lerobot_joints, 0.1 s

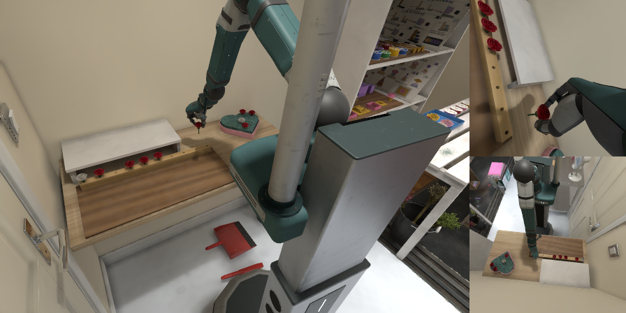R joints -14 47 112 -19 -28, 604 133 151, 18 -25 -95, 81 59 0, 18, tips 15 24 124, 16 70 125, 7 44 69. Torso joints 833. Base. Camera -331 417 734, 70 -36 -61, -41 -91 6
{"j1.pos": -13.9, "j2.pos": 46.9, "j3.pos": 112.0, "j4.pos": -19.4, "j5.pos": -27.9, "grip.pos": 18, "thumb_x.pos": 15.1, "thumb_y.pos": 24.1, "thumb_z.pos": 124.1, "index_x.pos": 15.7, "index_y.pos": 69.6, "index_z.pos": 125.2, "middle_x.pos": 6.5, "middle_y.pos": 44.1, "middle_z.pos": 69.1, "t1.pos": 832.9, "forward.pos": 0.0, "left.pos": 0.0, "turn_left.pos": 0.0}

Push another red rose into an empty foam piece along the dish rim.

{"j1.pos": -6.6, "j2.pos": 47.6, "j3.pos": 109.7, "j4.pos": -17.7, "j5.pos": -28.5, "grip.pos": 3, "thumb_x.pos": 15.2, "thumb_y.pos": 27.5, "thumb_z.pos": 123.5, "index_x.pos": 16.0, "index_y.pos": 66.3, "index_z.pos": 124.6, "middle_x.pos": 6.6, "middle_y.pos": 44.1, "middle_z.pos": 69.0, "t1.pos": 832.9, "forward.pos": 0.0, "left.pos": 0.0, "turn_left.pos": 0.0}
